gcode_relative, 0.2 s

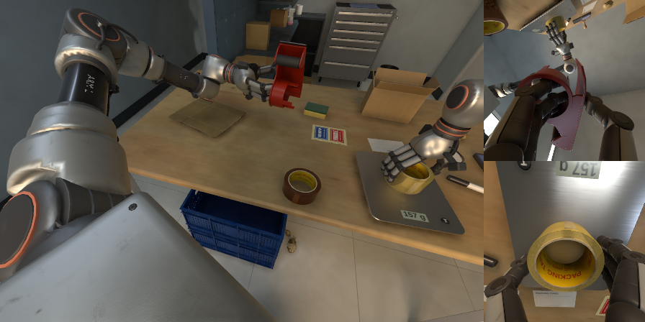R 721 -69 53, 0 0 -100, -60 80 0, 102, tips 0 -59 144, 23 58 146, 0 60 147, -23 58 147. L 617 336 231, 20 -98 -1, 89 18 42, 16, tips 0 35 144, 23 -10 147, 0 1 144, -23 -10 147. Base. Camera 112 53 495, 53 46 -71, 65 -76 0

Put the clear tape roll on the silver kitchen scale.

T1 G91 G1 X0.1 Y-0.1 Z15.7 A0.0 B0.0 C0.0 S118.7
T1 M100 (thumb) 0.0 -8.5 0.0
T1 M100 (index) 0.0 7.8 0.0
T1 M100 (middle) 0.0 7.7 0.3
T1 M100 (ring) 0.0 8.3 0.1
T2 G91 G1 X0.0 Y0.0 Z0.0 A0.0 B0.0 C0.0 S1.3
